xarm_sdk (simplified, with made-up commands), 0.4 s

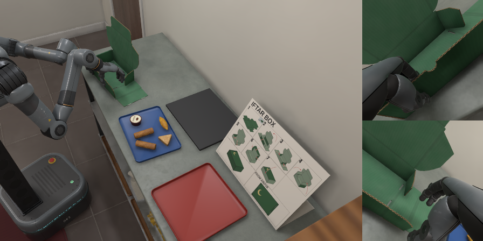R 495 -245 115, 0 -1 -100, 98 -19 0, 66, tips 17 5 123, 27 88 125, 6 88 125, -16 88 121. L 531 -18 27, 1 -1 -100, -96 28 -1, 0, tips 16 -39 123, 24 -53 125, 6 -52 124, -13 -49 121. Base. Camera -158 -1345 1128, 50 47 -73, 69 -73 0
right.set_servo_cartesian([494.9, -245.4, 114.9, 179.9, 0.4, 79.2])
right.set_gripper_position(583)
right.move_thumb(17.2, 5.4, 123.5)
right.move_index(27.3, 87.5, 124.7)
right.move_middle(5.6, 88.0, 124.5)
right.move_ring(-16.3, 88.1, 121.0)
left.set_servo_cartesian([530.8, -18.4, 27.5, -179.5, -0.3, -106.3])
left.set_gripper_position(0)
left.move_thumb(16.5, -39.1, 123.1)
left.move_index(24.0, -53.0, 124.8)
left.move_middle(5.6, -51.8, 123.6)
left.move_ring(-12.8, -49.4, 121.3)
base.move(0.0, 0.0, 0.0)

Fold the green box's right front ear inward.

right.set_servo_cartesian([506.7, -246.3, 67.2, 179.9, 0.4, 79.9])
right.set_gripper_position(637)
right.move_thumb(17.2, 0.9, 123.5)
right.move_index(27.8, 92.0, 124.7)
right.move_middle(5.6, 92.5, 124.5)
right.move_ring(-16.8, 92.6, 121.0)
left.set_servo_cartesian([530.7, -18.3, 22.5, -179.8, -0.2, -106.3])
left.move_thumb(21.6, -72.5, 106.0)
left.move_index(22.2, -33.1, 114.7)
left.move_middle(5.6, -43.7, 119.8)
left.move_ring(-11.9, -43.7, 118.7)
